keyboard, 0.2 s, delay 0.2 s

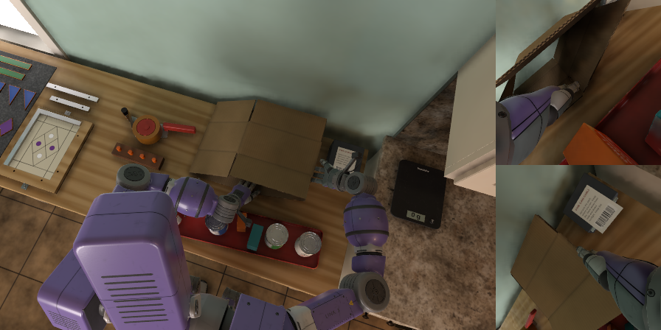R 196 1046 376, -89 24 38, 32 93 19, 28, tips 56 104 75, 26 139 101, 4 153 102, -18 143 100. L -17 1219 285, -6 99 -11, -43 -13 -89, 32, tips 55 -104 74, 27 -144 96, 3 -157 97, -17 -149 90. Base. Camera 1219, 1 94 34, 100 -1 0

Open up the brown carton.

R> a27 r25 w9 x1 L> x15 middle 1 1 0
